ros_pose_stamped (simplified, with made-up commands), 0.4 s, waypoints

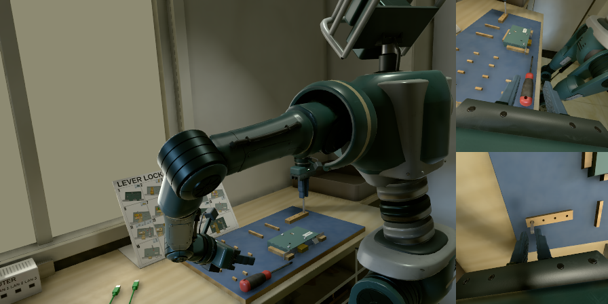R 464 -230 108, 0 1 -100, -4 100 1, 16. L 258 287 118, 0 -87 -49, -100 1 0, 45. Base. Camera -350 806 550, 76 -62 -19, -64 -77 -7
right_pose: {position: {x: 0.4638, y: -0.2300, z: 0.1084}, orientation: {x: -0.021, y: 1.000, z: 0.003, w: 0.001}}
right_gripper: {position: 0.0155}
left_pose: {position: {x: 0.2580, y: 0.2873, z: 0.1182}, orientation: {x: 0.608, y: -0.612, z: 0.357, w: 0.357}}
left_gripper: {position: 0.0449}
base: {forward: 0.0000, left: 0.0000, turn_left: 0.000}

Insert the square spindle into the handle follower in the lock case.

right_pose: {position: {x: 0.4639, y: -0.2300, z: 0.0965}, orientation: {x: 0.007, y: 1.000, z: -0.001, w: -0.001}}
left_pose: {position: {x: 0.2577, y: 0.2873, z: 0.1177}, orientation: {x: 0.608, y: -0.612, z: 0.358, w: 0.357}}
base: {forward: -0.0002, left: 0.0002, turn_left: 0.000}
